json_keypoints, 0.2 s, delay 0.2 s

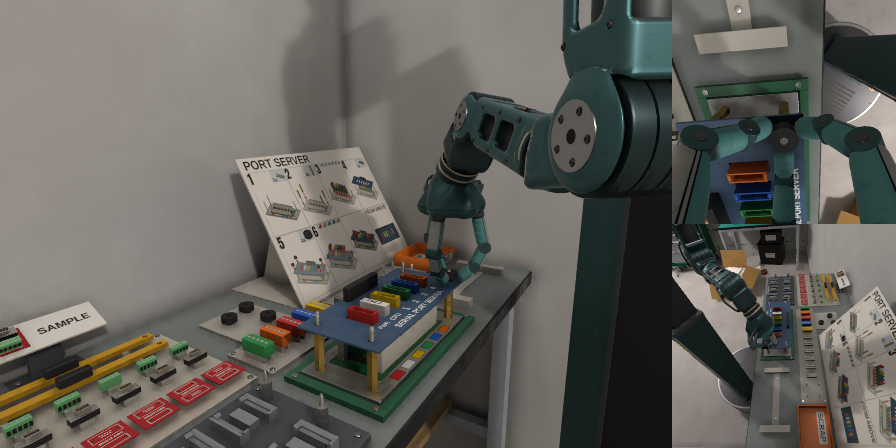R 13 -273 91, 0 0 -100, 4 100 0, 24, tips 0 -21 152, 17 10 152, -18 10 151. Base. Camera 415 270 320, -35 -91 -22, -93 37 -3
{"arm": {"points": [13.2, -273.6, 210.7, 12.4, -295.5, 90.7, 14.1, -251.1, 90.8], "thumb": [0.0, -21.2, 151.8], "index": [17.4, 10.0, 151.9], "middle": [-17.6, 10.2, 151.3]}, "base": [0.0, 0.0, 0.000]}

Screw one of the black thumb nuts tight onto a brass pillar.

{"arm": {"points": [12.8, -273.4, 210.1, 27.7, -290.0, 90.0, -2.8, -256.1, 90.2], "thumb": [0.0, -21.1, 151.5], "index": [17.4, 10.5, 151.5], "middle": [-18.3, 11.0, 151.3]}}
